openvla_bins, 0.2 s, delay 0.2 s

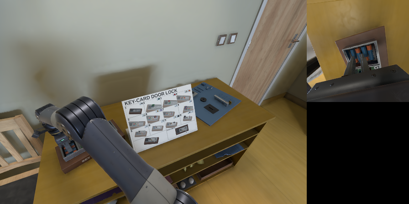R -426 234 734, 8 83 56, -61 -40 68, 17. Base. Camera 734, 0 -77 -64

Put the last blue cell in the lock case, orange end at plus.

125 125 129 132 125 131 39 128 128 128
